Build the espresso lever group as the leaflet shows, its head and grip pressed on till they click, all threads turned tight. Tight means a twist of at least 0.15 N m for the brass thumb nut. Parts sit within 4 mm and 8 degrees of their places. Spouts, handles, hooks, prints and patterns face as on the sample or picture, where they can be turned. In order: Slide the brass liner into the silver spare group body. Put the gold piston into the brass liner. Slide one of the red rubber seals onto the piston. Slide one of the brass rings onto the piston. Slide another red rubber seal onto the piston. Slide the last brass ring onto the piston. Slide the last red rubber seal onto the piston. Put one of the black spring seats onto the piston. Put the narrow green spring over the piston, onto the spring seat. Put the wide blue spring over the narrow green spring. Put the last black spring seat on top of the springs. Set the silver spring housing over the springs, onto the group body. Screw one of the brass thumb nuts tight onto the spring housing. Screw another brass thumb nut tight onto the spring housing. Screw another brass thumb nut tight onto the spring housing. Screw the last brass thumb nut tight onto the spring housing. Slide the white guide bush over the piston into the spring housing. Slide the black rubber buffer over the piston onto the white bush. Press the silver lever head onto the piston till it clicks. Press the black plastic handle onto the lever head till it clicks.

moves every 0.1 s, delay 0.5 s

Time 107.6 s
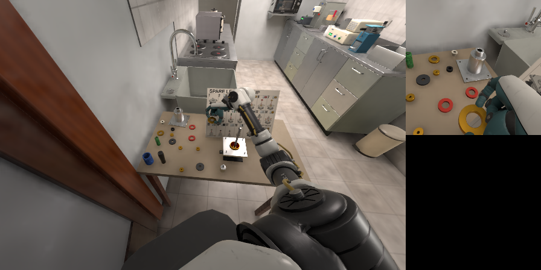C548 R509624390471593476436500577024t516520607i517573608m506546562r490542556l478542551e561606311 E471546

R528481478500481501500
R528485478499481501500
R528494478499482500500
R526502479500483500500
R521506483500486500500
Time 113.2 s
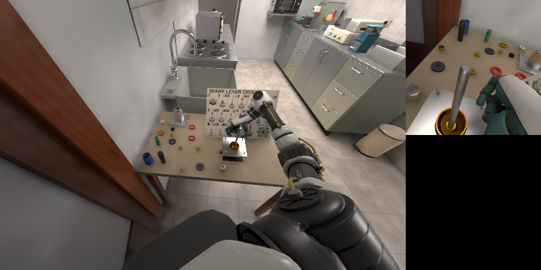C548 R541639374493593463402500517030t516516607i516578608m506543574r490539564l479539558e573596311 E471546

Ri500504499
Rt499497499i500503499
hold
hold
R496494504499505500500t500504501i500496501
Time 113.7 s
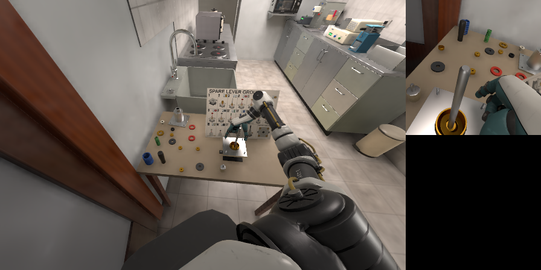C548 R541639374493593463402500517066t516492624i515602625m506543574r490540566l479539559e573596311 E471546

R492489510499510501500t500517502i500482502
R484487515499515501500
R478487516499519501500t500513500i500486500
R470491515500520501500t500510500i500491500
R465496513501520500500t500505500i500495500
R459501511501521499500t500502500i500499500
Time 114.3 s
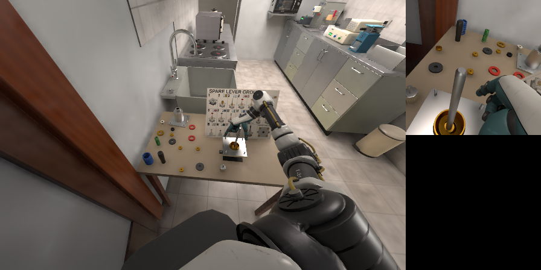C548 R540638375492592463402500521068t515490623i515603624m506543574r490540566l478539559e573596311 E471546

R456504510502521499500t500505500i500495500m500500499r500500499
R454505509502521499500t500503500i500499500m500501500r500499500
R454506509502520499500t500502500i500496500m500501500r500500499
R454505509503520498500i500501500m500500501r500500501
R454505509503520498500
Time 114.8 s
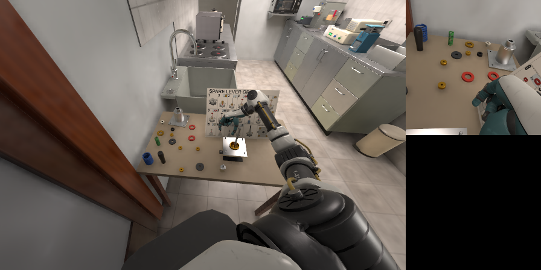C548 R526635384479592467414499551039t515509625i515583625m506543574r490540566l478539559e571598311 E471546

R453505509503521498500
R454505509502521498500
R454506509502521498500
R455506510502521498500
R460508512502520498500
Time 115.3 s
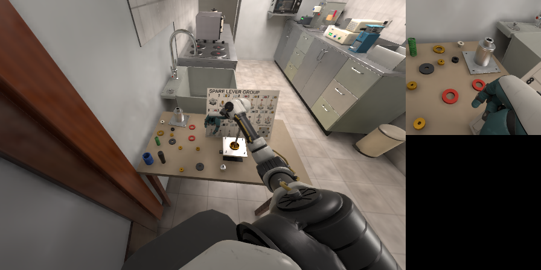C548 R504638389472594479437499578035t515512625i515580625m506544574r490540566l478539559e558611307 E471546

R467510517501520499500
R479514524500521500500
R491517531500521501500
R504520537499520502500
R512521540498519503500
